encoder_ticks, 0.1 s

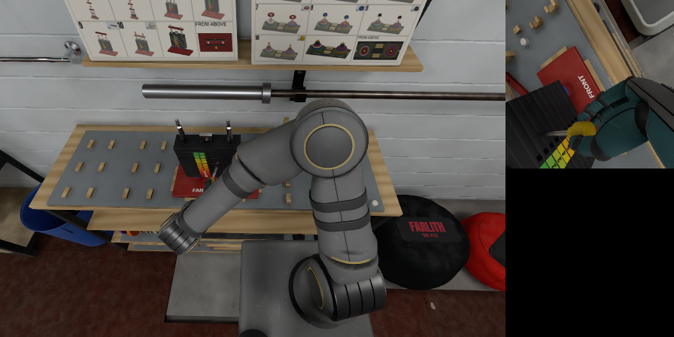R joints -12 34 68 130 -87 75 -59, 315 277 229, 98 8 -16, -14 -24 -96, 16, tips 13 24 105, 18 51 105, 3 53 105. Torso joints 589. Base. Head 0 57. Camera 14 165 787, 54 0 -84, 0 -100 0
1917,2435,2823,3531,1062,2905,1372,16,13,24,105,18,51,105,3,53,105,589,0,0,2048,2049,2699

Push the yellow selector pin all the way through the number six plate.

1780,2537,2720,3524,968,2948,1400,1,15,40,100,17,40,101,4,49,103,589,0,0,2048,2048,2699
